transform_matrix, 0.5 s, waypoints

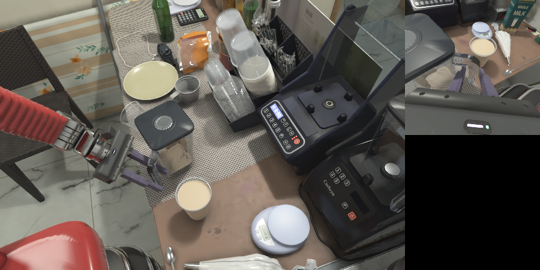R 382 192 847, 60 -42 -68, -60 -80 -4, 40. Camera 401 -210 1545, 17 57 -81, 92 -39 -8
matrix: 0.525 -0.600 0.603 0.382 -0.436 -0.799 -0.415 0.192 0.731 -0.045 -0.681 0.847; gripper: 0.040

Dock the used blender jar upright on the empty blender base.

matrix: 0.528 -0.595 0.607 0.384 -0.432 -0.803 -0.411 0.194 0.731 -0.046 -0.681 0.847; gripper: 0.000
